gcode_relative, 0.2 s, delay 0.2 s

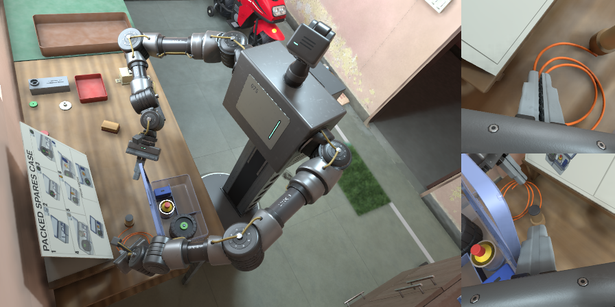R 525 -105 163, 58 57 -57, 70 -71 0, 0. L 666 87 50, 12 -48 -87, -97 -25 0, 2. Base. Camera 761 367 1169, -49 -32 -81, -78 57 26

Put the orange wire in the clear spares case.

T2 G91 G1 X0.2 Y9.3 Z32.5 A1.0 B0.2 C3.2 S0.0
